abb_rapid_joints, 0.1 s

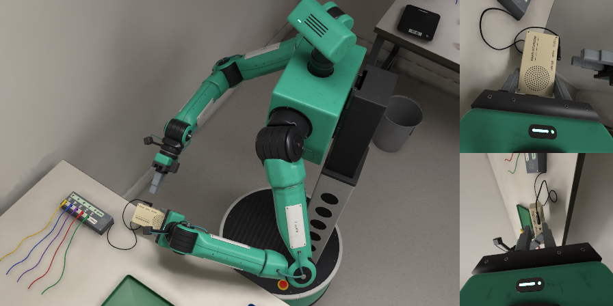R joints 56 -12 -83 82 -124 44 89, 417 391 939, 0 81 -58, 0 -58 -81, 25. L joints -32 25 43 125 -103 76 -2, 361 461 885, 62 -41 -66, 2 -84 54, 65. Torso joints 674. Camera -80 1177 2404, 18 -57 -80, -91 -41 8
T_ROB_R: MoveAbsJ [56.2,-11.9,-82.5,82.1,-123.9,43.9,88.7], vmax, fine, tool0;
T_ROB_R: g_MoveTo 24.6;
T_ROB_L: MoveAbsJ [-32.4,24.6,43.0,124.6,-102.6,75.5,-2.4], vmax, fine, tool0;
T_ROB_L: g_MoveTo 64.7;
Set_torso [673.6];

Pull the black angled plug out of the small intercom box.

T_ROB_R: MoveAbsJ [58.4,-8.8,-80.4,88.5,-123.3,47.6,91.3], vmax, fine, tool0;
T_ROB_L: MoveAbsJ [-34.6,23.9,43.7,127.9,-110.3,74.0,-0.1], vmax, fine, tool0;
T_ROB_L: g_MoveTo 54.7;
